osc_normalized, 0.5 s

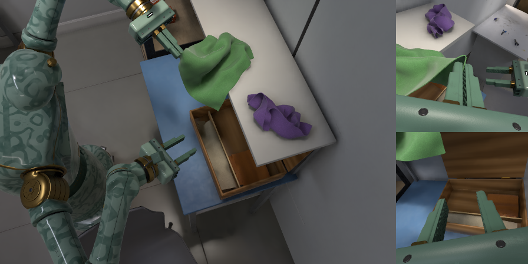R 563 -230 295, 85 40 -35, 42 -91 -1, 41. L 591 -43 467, 48 -79 -38, -85 -52 0, 2. Base. Camera 515 -551 1144, 10 38 -92, 97 -25 0

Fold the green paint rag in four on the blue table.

[0.001, -0.003, -0.005, 0.000, 0.000, 0.000, 0.26, -0.014, -0.007, 0.002, 0.000, 0.000, 0.000, 0.99, 0.000, 0.000, 0.000]
